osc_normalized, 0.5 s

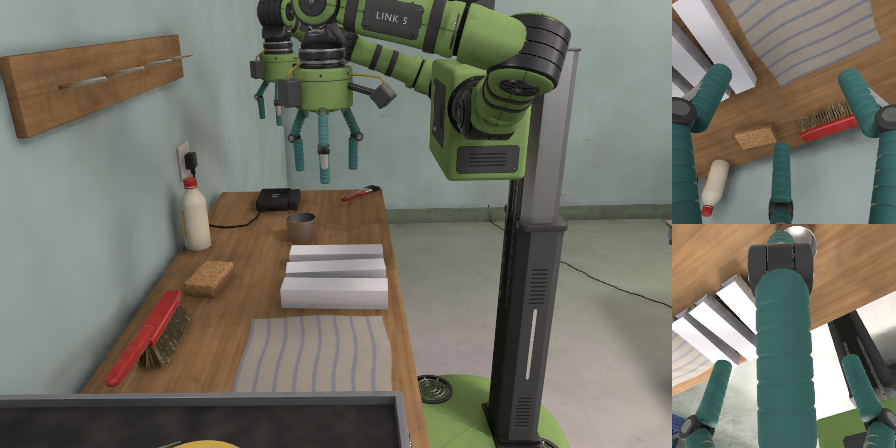R 477 1 294, 0 0 -100, 0 -100 0, 102. L 361 453 304, 0 0 -100, -1 100 0, 79. Camera 324 1224 519, 3 -93 -36, -100 -2 -3

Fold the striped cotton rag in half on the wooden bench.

[0.000, 0.000, 0.000, 0.000, 0.000, 0.000, -1.00, -0.194, -0.185, -0.675, 0.006, -0.002, 0.176, 0.11]
